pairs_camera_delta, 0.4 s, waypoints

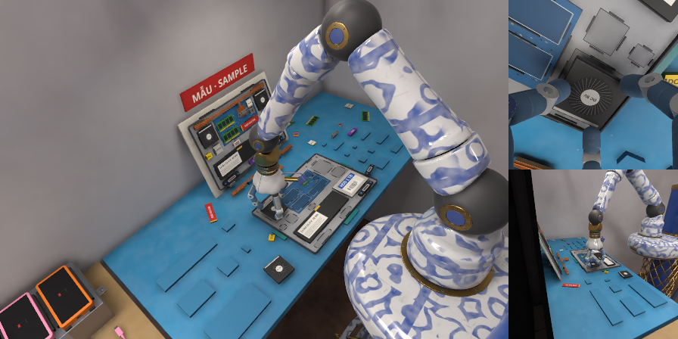R 54 107 968, 12 74 67, -66 56 -50, 52, tips 0 -31 146, 31 16 147, -32 16 147. Base. Camera 775, -12 -73 -67

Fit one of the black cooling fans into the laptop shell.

position x=+3 y=+0 z=+4 rotation rx=+0.2 ry=+0.0 rz=+0.0 grip=-15 thumb thumb_x=+0 thumb_y=+7 thumb_z=-2 index index_x=-15 index_y=-7 index_z=-4 middle middle_x=+14 middle_y=-6 middle_z=-4 | base forward=+0 left=+0 turn_left=+0.0
